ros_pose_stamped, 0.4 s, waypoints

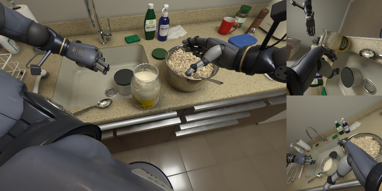R 437 111 1182, -41 80 -43, 91 41 -10, 96, tips 15 -33 109, 21 127 110, 4 128 111, -13 128 107, -30 123 86. L 334 402 1058, 42 0 -91, -29 95 -13, 29, tips 15 -25 124, 24 -68 125, 6 -69 125, -10 -41 66, -21 -39 60. Camera 111 39 1427, 48 32 -82, 55 -83 0
right_pose: {position: {x: 0.4367, y: 0.1108, z: 1.1823}, orientation: {x: -0.483, y: -0.695, z: -0.252, w: 0.470}}
right_gripper: {position: 0.0960}
right_thumb: {thumb_x: 0.0149, thumb_y: -0.0335, thumb_z: 0.1089}
right_index: {index_x: 0.0209, index_y: 0.1268, index_z: 0.1102}
right_middle: {middle_x: 0.0038, middle_y: 0.1277, middle_z: 0.1112}
right_ring: {ring_x: -0.0126, ring_y: 0.1281, ring_z: 0.1068}
right_little: {little_x: -0.0299, little_y: 0.1227, little_z: 0.0864}
left_pose: {position: {x: 0.3341, y: 0.4020, z: 1.0578}, orientation: {x: -0.158, y: 0.963, z: -0.034, w: 0.214}}
left_gripper: {position: 0.0290}
left_thumb: {thumb_x: 0.0149, thumb_y: -0.0245, thumb_z: 0.1241}
left_index: {index_x: 0.0237, index_y: -0.0684, index_z: 0.1250}
left_middle: {middle_x: 0.0065, middle_y: -0.0686, middle_z: 0.1251}
left_ring: {ring_x: -0.0099, ring_y: -0.0406, ring_z: 0.0661}
left_little: {little_x: -0.0215, little_y: -0.0392, little_z: 0.0597}

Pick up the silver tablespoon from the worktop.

right_pose: {position: {x: 0.4312, y: 0.1243, z: 1.1609}, orientation: {x: -0.469, y: -0.630, z: -0.386, w: 0.484}}
right_thumb: {thumb_x: 0.0150, thumb_y: -0.0335, thumb_z: 0.1089}
right_index: {index_x: 0.0209, index_y: 0.1267, index_z: 0.1102}
right_middle: {middle_x: 0.0038, middle_y: 0.1272, middle_z: 0.1106}
right_ring: {ring_x: -0.0127, ring_y: 0.1279, ring_z: 0.1069}
right_little: {little_x: -0.0304, little_y: 0.1225, little_z: 0.0863}
left_pose: {position: {x: 0.2790, y: 0.3983, z: 1.0236}, orientation: {x: 0.051, y: 0.992, z: -0.021, w: 0.118}}
left_gripper: {position: 0.0292}
left_thumb: {thumb_x: 0.0151, thumb_y: -0.0250, thumb_z: 0.1243}
left_index: {index_x: 0.0237, index_y: -0.0683, index_z: 0.1252}
left_middle: {middle_x: 0.0062, middle_y: -0.0688, middle_z: 0.1251}
left_ring: {ring_x: -0.0100, ring_y: -0.0409, ring_z: 0.0662}
left_little: {little_x: -0.0211, little_y: -0.0392, little_z: 0.0595}
